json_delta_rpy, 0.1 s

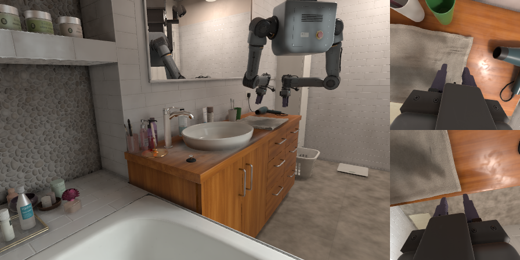R 358 -165 304, 0 0 -100, 64 -76 0, 39. L 484 9 325, 20 17 -97, 64 -76 0, 39. Base. Camera -1266 916 544, 95 -19 -23, -20 -98 -3

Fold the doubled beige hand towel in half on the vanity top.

{"right": {"position": {"x": 0.7, "y": -0.8, "z": -3.0}}, "left": {"position": {"x": 5.7, "y": 0.3, "z": -4.5}}}
